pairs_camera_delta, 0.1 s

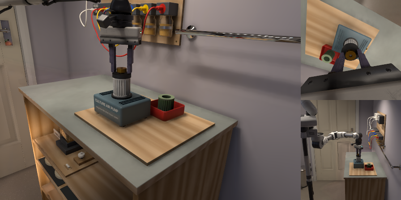R -87 -96 622, -4 94 35, -99 -10 14, 39. Camera 294, 4 -94 -35

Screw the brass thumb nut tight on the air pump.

position x=+0 y=+0 z=+0 rotation rx=-0.1 ry=+0.4 rz=+0.2 grip=+11
